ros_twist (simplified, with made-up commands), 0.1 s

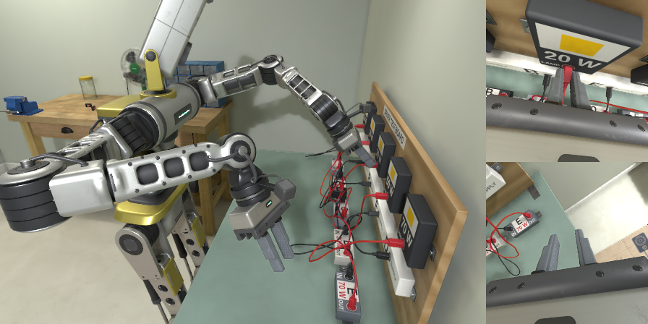R 453 -380 1083, 44 -17 -88, -36 -93 0, 27. L 652 62 1079, 68 0 -73, 0 -100 0, 12. Base. Camera 491 -785 1474, -22 87 -44, 97 24 -3

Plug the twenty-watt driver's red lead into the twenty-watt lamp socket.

right_twist: {linear: {x: 0.000, y: 0.000, z: 0.000}, angular: {x: 0.00, y: 0.00, z: 0.00}}
right_gripper: {position: 0.027}
left_twist: {linear: {x: 0.022, y: 0.002, z: -0.001}, angular: {x: 0.00, y: 0.00, z: 0.00}}
left_gripper: {position: 0.008}
cmd_vel: {linear: {x: 0.000, y: 0.000}, angular: {z: 0.00}}
